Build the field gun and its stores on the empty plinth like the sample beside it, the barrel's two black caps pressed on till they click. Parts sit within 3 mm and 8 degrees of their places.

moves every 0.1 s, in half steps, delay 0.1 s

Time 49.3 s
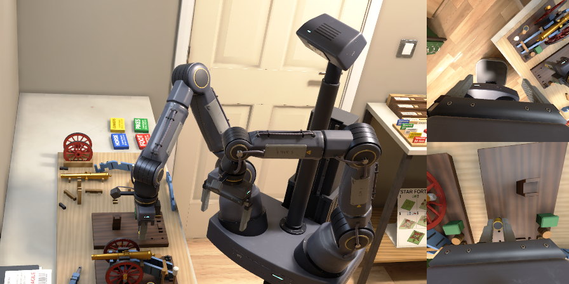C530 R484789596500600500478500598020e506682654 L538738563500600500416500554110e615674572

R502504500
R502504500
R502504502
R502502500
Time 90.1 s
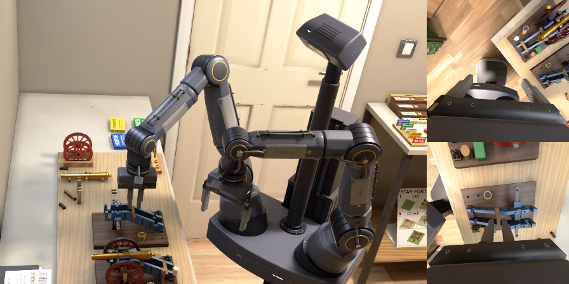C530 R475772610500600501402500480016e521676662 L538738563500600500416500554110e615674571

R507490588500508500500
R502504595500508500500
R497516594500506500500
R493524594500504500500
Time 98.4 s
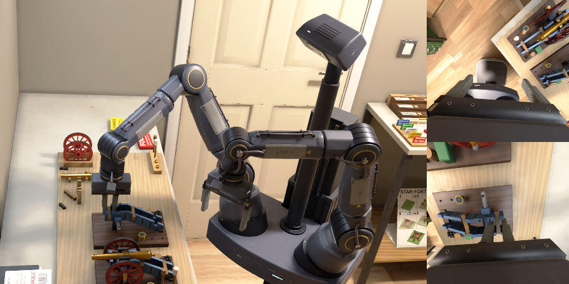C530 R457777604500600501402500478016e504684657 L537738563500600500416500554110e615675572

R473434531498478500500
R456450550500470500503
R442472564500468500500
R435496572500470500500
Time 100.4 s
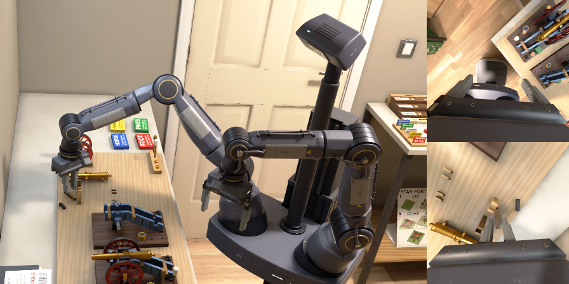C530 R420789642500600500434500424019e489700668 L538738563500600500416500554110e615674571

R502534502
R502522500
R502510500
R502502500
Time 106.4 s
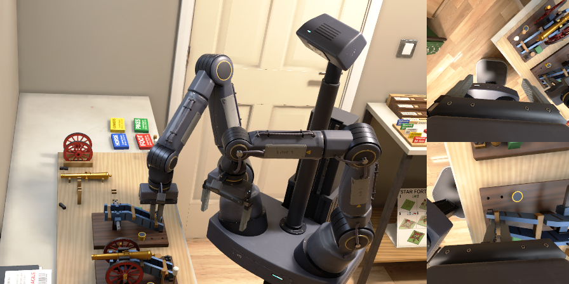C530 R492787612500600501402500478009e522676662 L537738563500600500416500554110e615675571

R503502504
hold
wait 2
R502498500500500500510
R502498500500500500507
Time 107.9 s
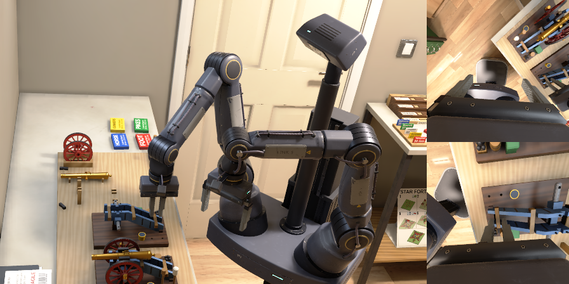C530 R492779613500600500402500481016e529674662 L538738563500600500416500554110e615674572

R496466523492528499500
R491480534492534499500
R487486543490536500500
R484490551490534500500
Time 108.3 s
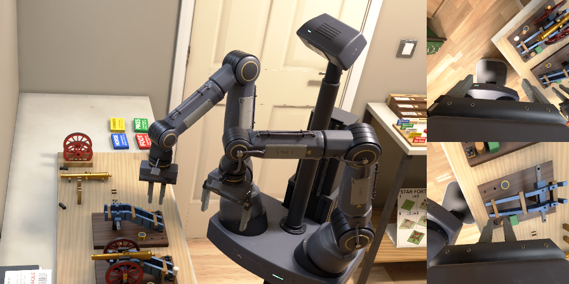C530 R490772618500600494400500502029e542671661 L538738562500600500416500554110e615674571

R479492558490534502500
R474494563490534502500
R468496566490536502500
R462498567492536503500
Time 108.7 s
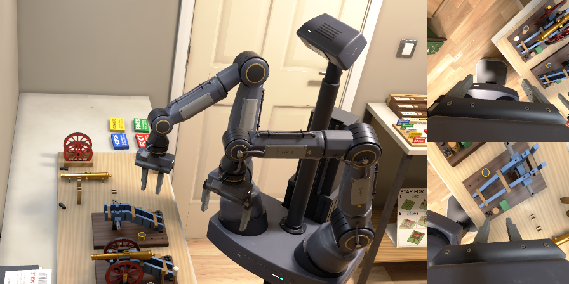C530 R485770631497599486404501528036e549670660 L538738562500600500416500554110e615674571

R459500568493534505500
R454504566493534505500
R449506569493536505500
R444506566493536505500
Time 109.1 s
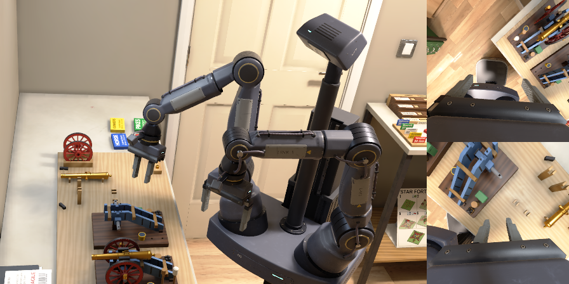C530 R475771645490598482414501552036e547670659 L538738563500600500416500554110e615674571

R441508560491536506500
R440510555493534507500
R438510553493534507500
R437512549493536507500
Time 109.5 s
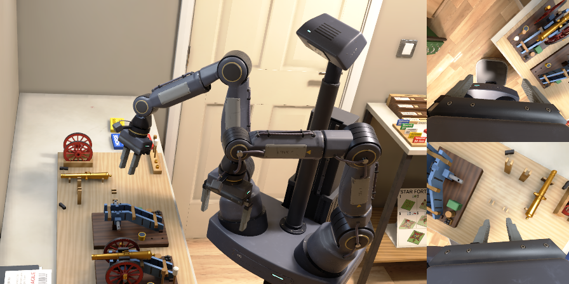C530 R461773658481596479431502572036e537671660 L538738563500600500416500554110e615674571

R439514545493536509500
R443514538495534509500
R446514531495534509500
R452516528496536511500
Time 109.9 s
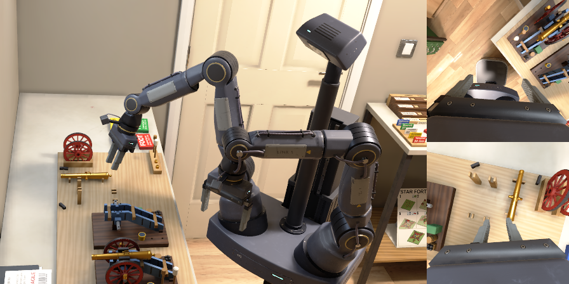C530 R448777667471594481452502588036e527674662 L538738563500600500416500554110e615674571

R459518523498536511500
R470520517497530509500
R480524512499522506500
R489520508499512504500
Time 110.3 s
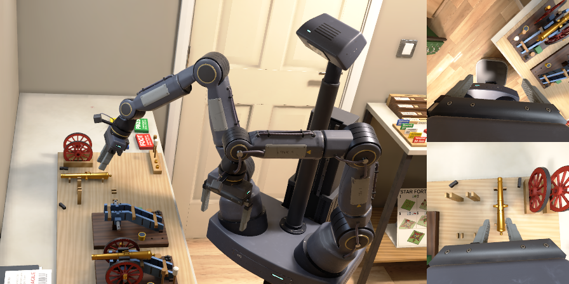C530 R439781671461591487474502597036e521676663 L538738563500600500416500554110e615674571

R496508503
hold
hold
hold
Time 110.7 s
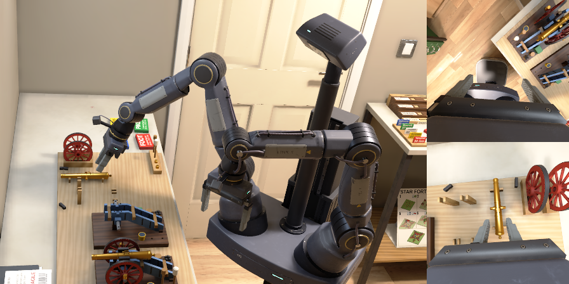C530 R438783672459591488477502597036e518678664 L538738563500600500416500554110e615674571

R502522502498502500500
R500542502
R500544502498500498500e473518519
R502530500
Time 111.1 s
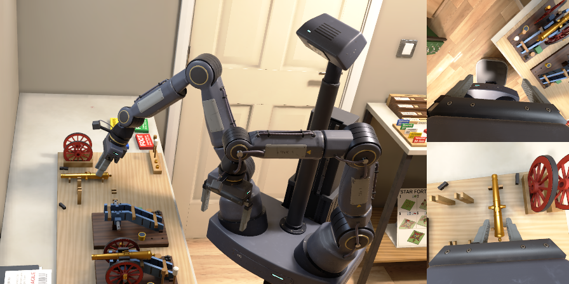C530 R438790672460591488478504597036e515679665 L537738563500600500416500554110e615674571

R504514501
hold
R502498502
R502498502500500502464
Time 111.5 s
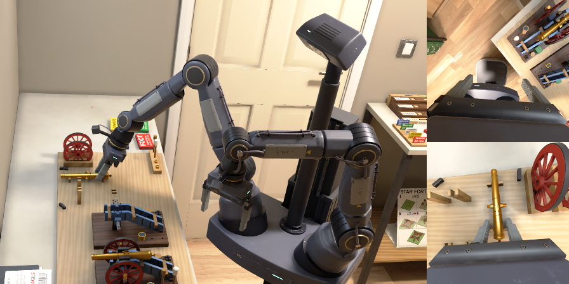C530 R438793672460591487478504597036e513681667 L538738563500600500416500554110e615674571

hold
hold
hold
R502498500
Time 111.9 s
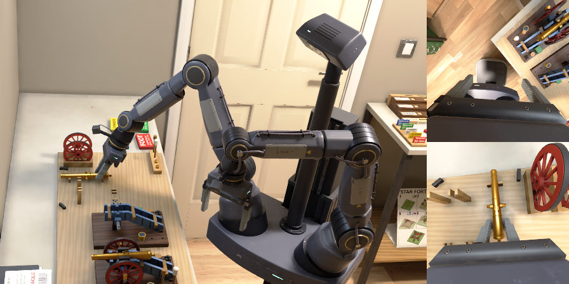C530 R438793672459591487478504597024e513681667 L538738563500600500416500554110e615674571

hold
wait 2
R502488500
R502478500
R502472502500500500500
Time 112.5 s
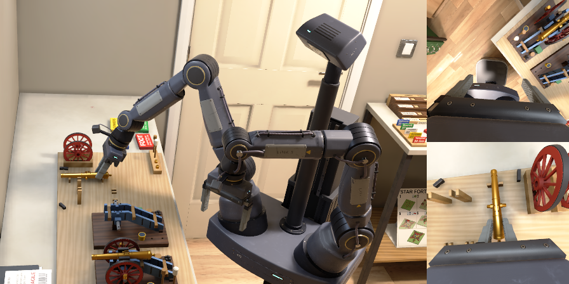C530 R438791672460591487478504597023e513681667 L537738563500600500416500554110e615674571

R502470498
R499462484
R498454466
R500450439
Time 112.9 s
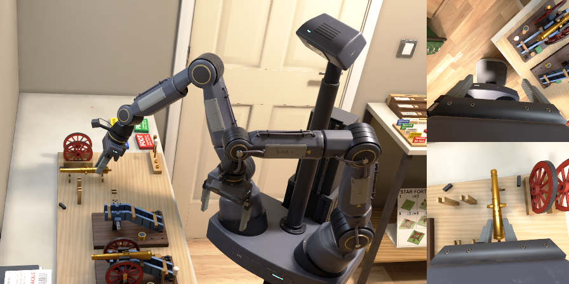C530 R437785669460591487478504597023e517679665 L537738563500600500416500554110e615674571

R502450415502500502500
R506456404
R514460400
R524464403
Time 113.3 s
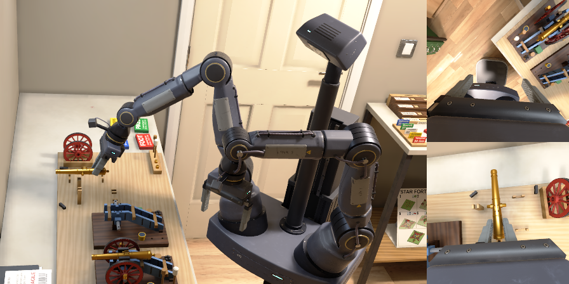C530 R438775651459591489478502597023e524675662 L538738562500600500416500554110e615674571

R533466403
R545468403500500500500
R554472410
R565478418500500502500
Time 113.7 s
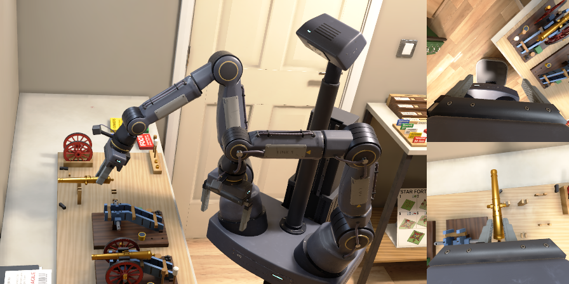C530 R446768630459591489478502597023e530673662 L538738563500600500416500554110e615674571

R574480423
R581484428502500500500
R581492440
R575502453500502500500
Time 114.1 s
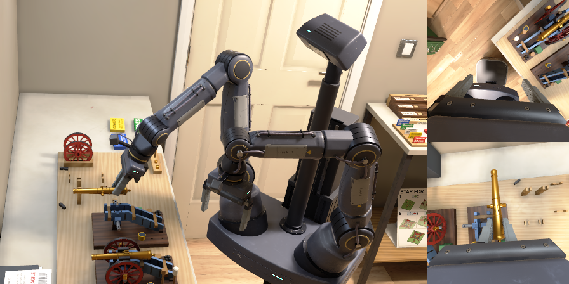C530 R462765614459591490477500597023e537672664 L538738563500600500416500554110e615674572

R563512465
R539520479500500500500
R521524490
R508514497
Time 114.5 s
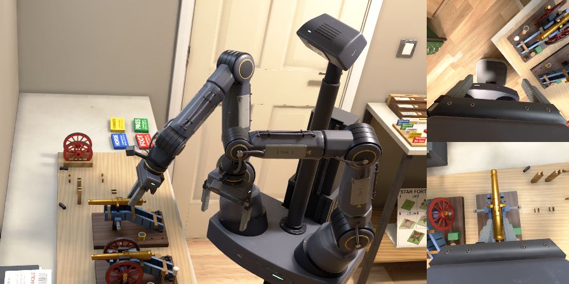C530 R473768608459591491478500598023e538672665 L538738562500600500416500554110e615674571

hold
R502498502
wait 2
R500498502
R500500502500500502500
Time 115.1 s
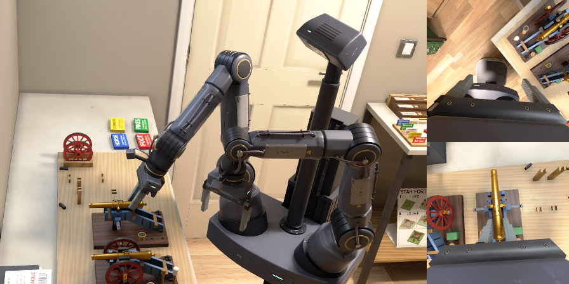C530 R473770607459591491478500598023e536672664 L538738563500600500416500554110e615674571

R502502502
R504502501
R502502502
R502504502
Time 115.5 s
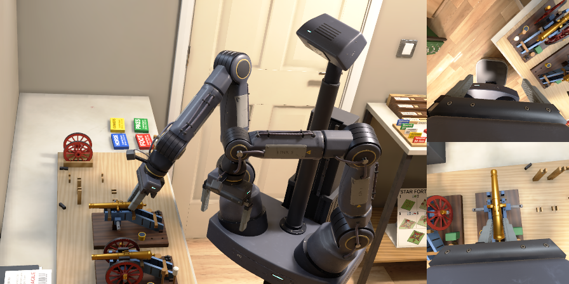C530 R473771608459591491478500598023e536672664 L538738562500600500416500554110e615674571

R502506502
R502508502
R502506502
R502504502
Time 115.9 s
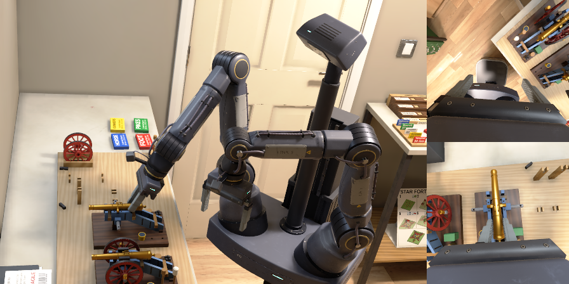C530 R473773608459591491478500598023e534673664 L538738562500600500416500554110e615674571

hold
hold
hold
R502498500500500500510
R502498500500500500505
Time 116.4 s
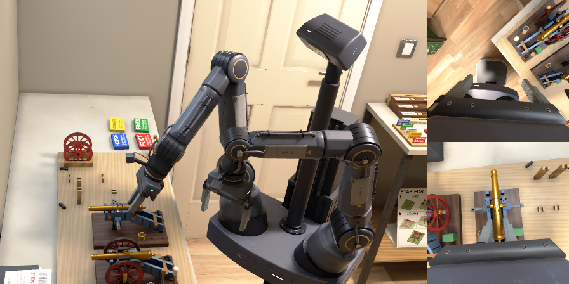C530 R473773608459591491478500598023e534673664 L538738562500600500416500554110e615674571

hold
hold
hold
hold
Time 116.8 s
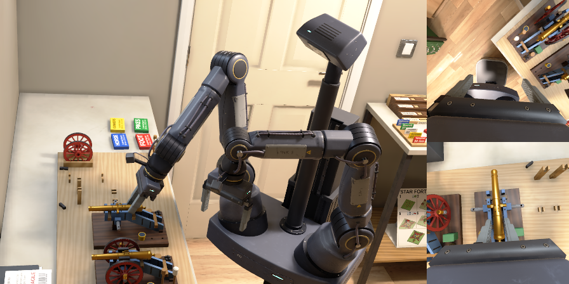C530 R473773607459591491478500598028e534673664 L538738562500600500416500554110e615674571

R504490501
R504472501
R502462502
R502460500
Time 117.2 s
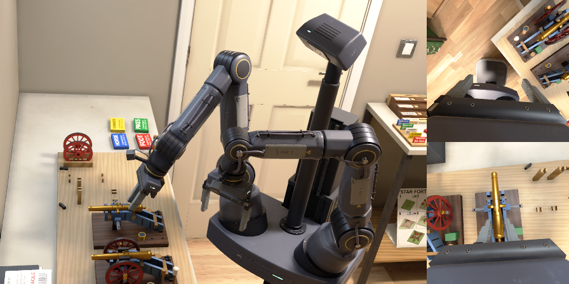C530 R473770608459591491478500598028e536672664 L538738562500600500416500554110e615674571

R497462507502500498500
R487462516501500494500
R469466534502500489497
R450472553504500485500
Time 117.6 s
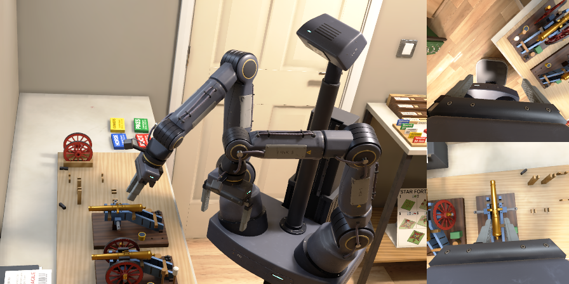C530 R470762610461592492478500598028e541672665 L538738562500600500416500554110e615674571

R438480567504500485496
R437484571502500489500
R436488576503500491497
R436490580503500491500
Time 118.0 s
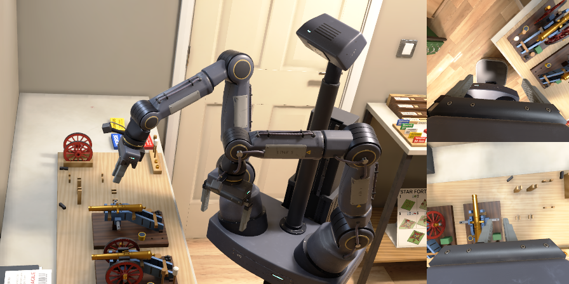C530 R457758624471595494478500598021e538672665 L538738562500600500416500554110e615674571

R438494581503500491500
R442496581503500491500
R445496582503500491500
R447498584503500491500
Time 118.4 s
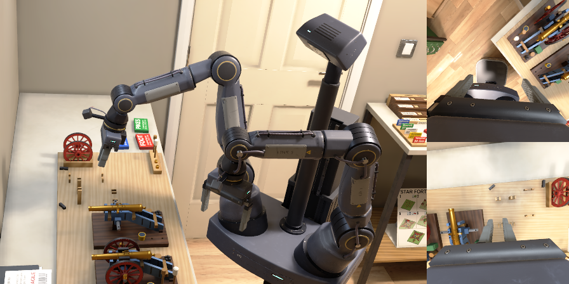C530 R443757641478597495478500598021e529674663 L537738563500600500416500554110e615674571

R447500586503500491500
R451502585503500491500
R454504587503500491500e443528510
R456506588503500491500
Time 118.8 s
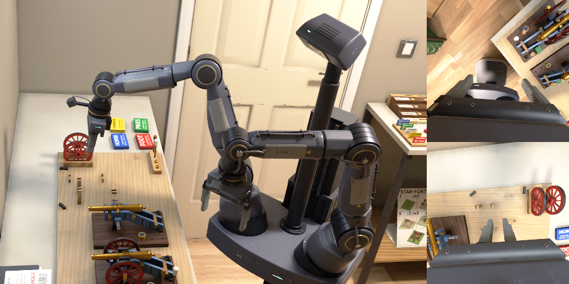C530 R431758659485599497478500597021e517678662 L537738563500600500416500554110e615674571

R458508590503502491500
R462510587502500489500
R467516581504500489500
R473520571504500489500
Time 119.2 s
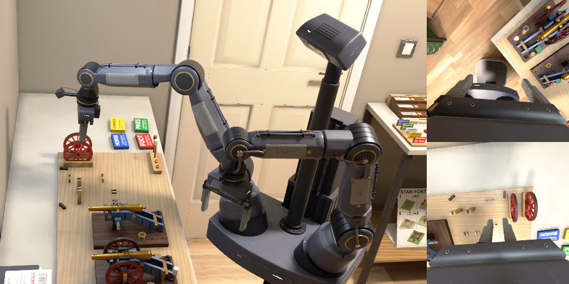C530 R422760678493600498478500597021e504686665 L538738563500600500416500554110e615674571

R483522554502500489500
R491524534501500494500
R497520517502500498500
R501508506
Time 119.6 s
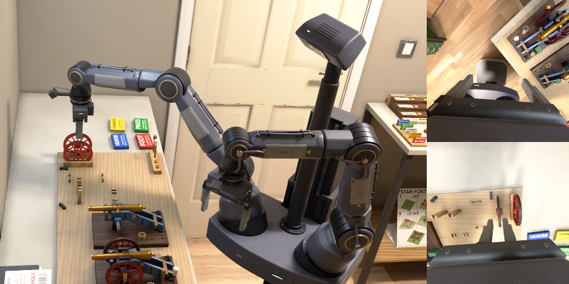C530 R418766688500600500478500597021e493695668 L537738563500600500416500554110e615674571

hold
R502498502
hold
R502510502
R502530500
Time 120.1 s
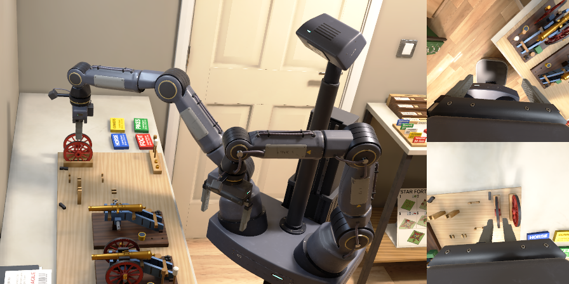C530 R417766689500600500478500597021e493696668 L538738563500600500416500554110e615674571

R502542500500502500500
R502536502
R502522502500500500500
hold
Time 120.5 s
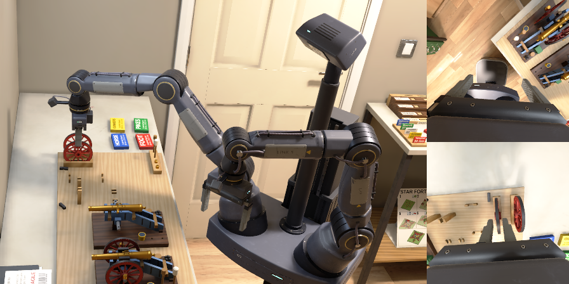C530 R417774689500600500479500598021e491698669 L537738563500600500416500554110e615674571

hold
R502498500500500500479
hold
hold
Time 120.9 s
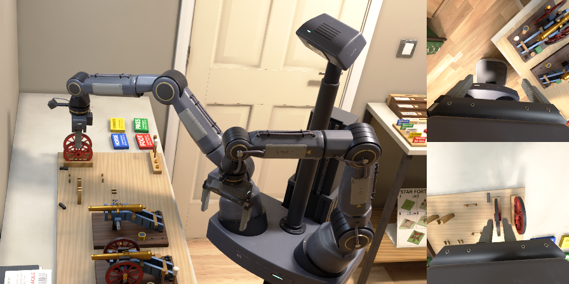C530 R417775689500600500478500598021e491698669 L538738563500600500416500554110e615674571

R504498501
hold
hold
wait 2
R502480500
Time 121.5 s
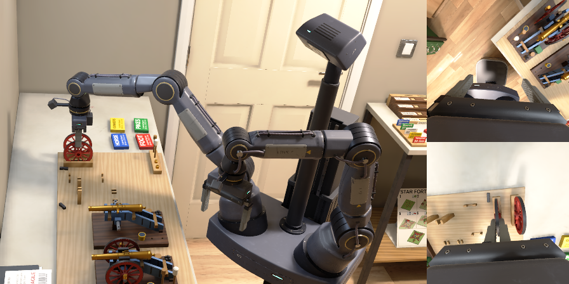C530 R417775689500600500478500598006e491698669 L538738563500600500416500554110e615674571

R502462500
R504454501
R506456499
R512458488
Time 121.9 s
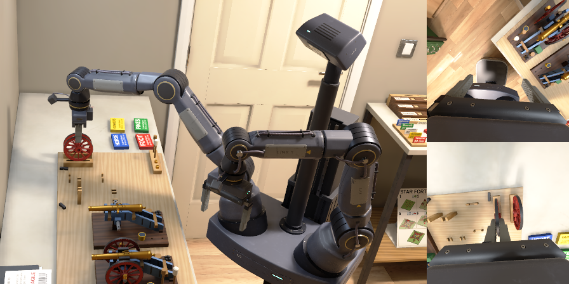C530 R417769689500600500478500598006e492697668 L538738563500600500416500554110e615674571

R524458472
R540456451
R554456432
R560460423
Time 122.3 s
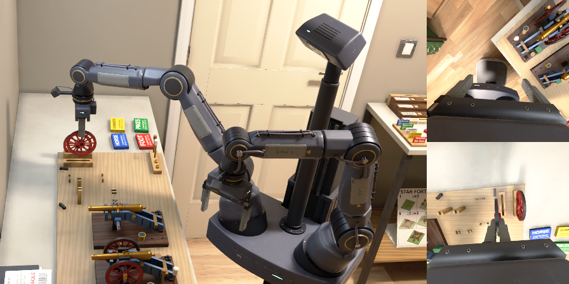C530 R422761683500600500478500598006e498690666 L537738563500600500416500554110e615674571

R559464417
R557470417
R557472416
R555474414
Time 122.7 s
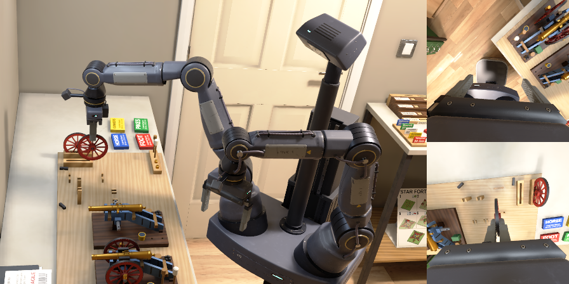C530 R434753665500600501478499598006e512680662 L538738562500600500416500554110e615674571

R552476412500502500500
R550478411
R548480411
R547482407498500498500
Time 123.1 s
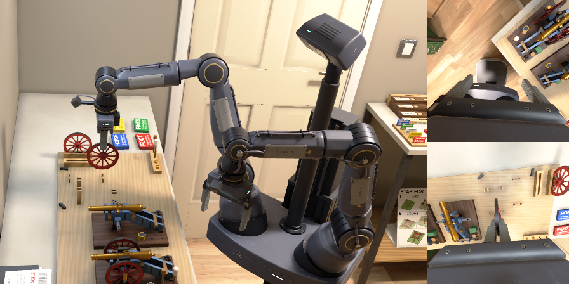C530 R445748647500600501479499598006e521676661 L538738563500600500416500554110e615674571

R545484407
R543486406
R542488402
R540492400
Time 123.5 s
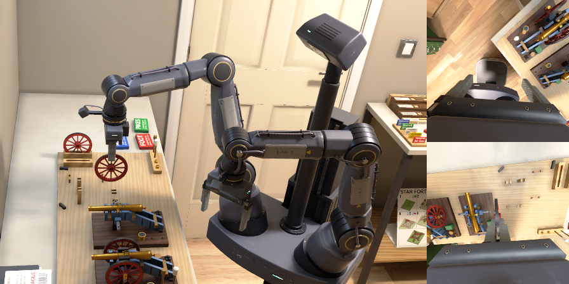C530 R455745626500600501479500598006e524675661 L537738563500600500416500554110e615674571

R537496403
R534502401
R530508402
R529520404e452518469
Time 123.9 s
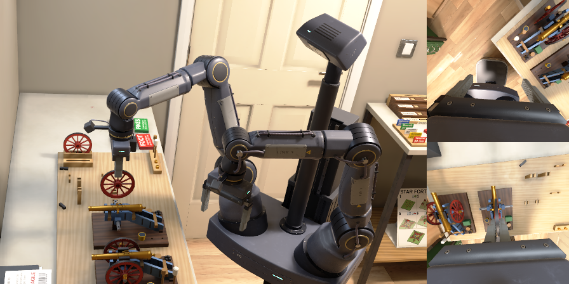C530 R463745605500600501479499598006e519676658 L538738563500600500416500554110e615674572

R524536413500502500500
R518562438
R511580466
R506580489
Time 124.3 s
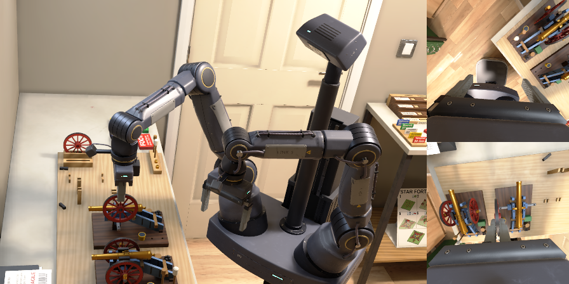C530 R467753587501600501480499598006e509680651 L537738562500600500416500554110e615674572

R504570497
R502556502
R502538502
R502518502
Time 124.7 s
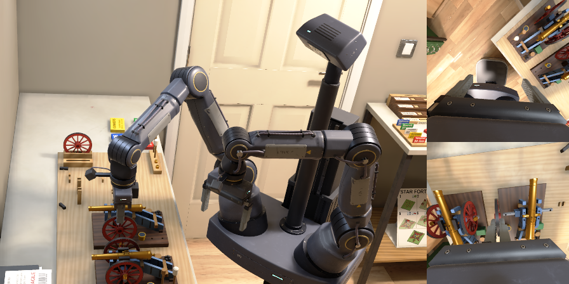C530 R468769585501600501480499598006e505683648 L538738563500600500416500554110e615674572

hold
hold
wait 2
R502498502498498502500
R503498504498496502500
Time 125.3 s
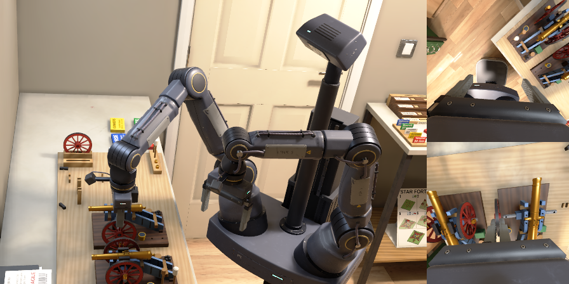C530 R468771585501600501480499598006e504683648 L538738563500600500416500554110e615674572

R503498506
R503498506
R501498506
R501498508
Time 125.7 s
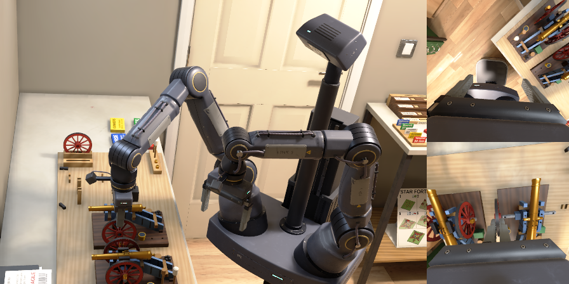C530 R468772586500600500478500598006e505683648 L538738563500600500416500554110e615674572

R500498510
R500498512
R499498516
R499498518
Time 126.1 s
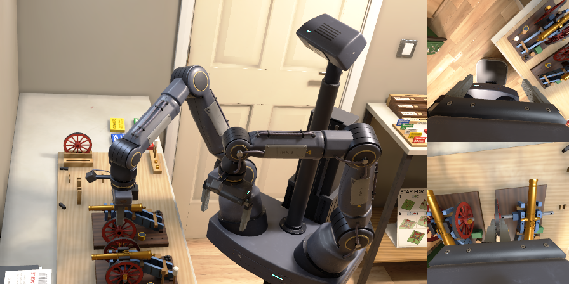C530 R467772588500600500478500598006e506682649 L538738563500600500416500554110e615674572

R499498520
R498498525
R498498523
R500498514
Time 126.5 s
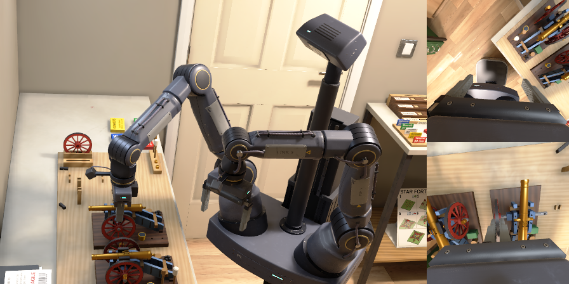C530 R466772592500600500478500598006e507681652 L538738563500600500416500554110e615674572

R501498508
R501498506
hold
hold
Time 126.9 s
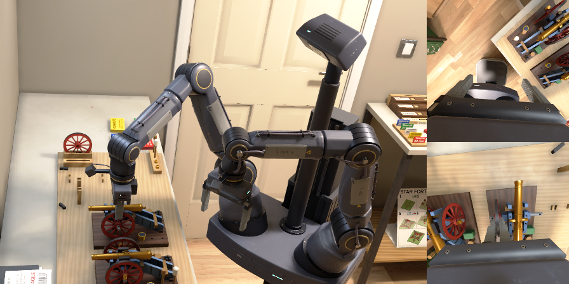C530 R466772594500600500478500598006e508681652 L538738563500600500416500554110e615674572

hold
R504498499500500500513
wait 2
R502498502
hold
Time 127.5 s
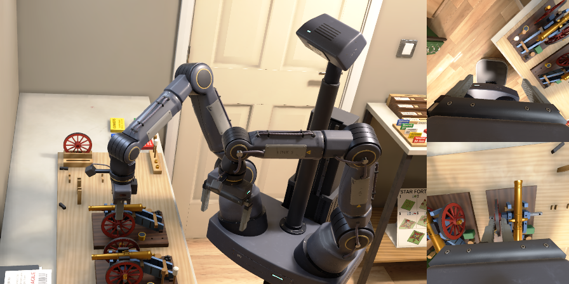C530 R466772594500600500478500598019e508681652 L538738563500600500416500554110e615674572

hold
R502490500
R502476500
R504468499
